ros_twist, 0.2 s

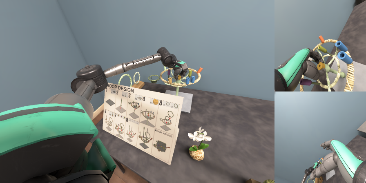R 470 -223 535, 12 99 4, 99 -12 -5, 96, tips 15 -12 123, 21 106 124, 4 106 125, -13 107 122, -28 104 102. L 682 330 201, 21 13 -97, -96 22 -18, 21, tips 17 -29 124, 24 -64 125, 6 -66 126, -10 -40 60, -21 -40 55. Base. Head 48 28. Camera 152 68 520, 48 66 -57, 73 -67 -15

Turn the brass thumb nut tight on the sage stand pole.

right_twist: {linear: {x: 0.000, y: 0.000, z: 0.000}, angular: {x: 0.00, y: 0.00, z: 0.00}}
right_gripper: {position: 0.096}
right_thumb: {thumb_x: 0.000, thumb_y: 0.000, thumb_z: 0.000}
right_index: {index_x: 0.000, index_y: 0.000, index_z: 0.000}
right_middle: {middle_x: 0.000, middle_y: 0.000, middle_z: 0.000}
right_ring: {ring_x: 0.000, ring_y: 0.000, ring_z: 0.000}
right_little: {little_x: 0.000, little_y: 0.000, little_z: 0.000}
left_twist: {linear: {x: -0.004, y: -0.001, z: 0.001}, angular: {x: -0.05, y: 0.00, z: -1.36}}
left_gripper: {position: 0.006}
left_thumb: {thumb_x: 0.002, thumb_y: -0.005, thumb_z: -0.004}
left_index: {index_x: -0.004, index_y: 0.007, index_z: -0.004}
left_middle: {middle_x: 0.001, middle_y: 0.008, middle_z: -0.005}
left_ring: {ring_x: 0.000, ring_y: -0.004, ring_z: -0.008}
left_little: {little_x: -0.002, little_y: -0.004, little_z: -0.005}
cmd_vel: {linear: {x: 0.000, y: 0.000}, angular: {z: 0.00}}
head: {pan: 0.00, tilt: 0.00}
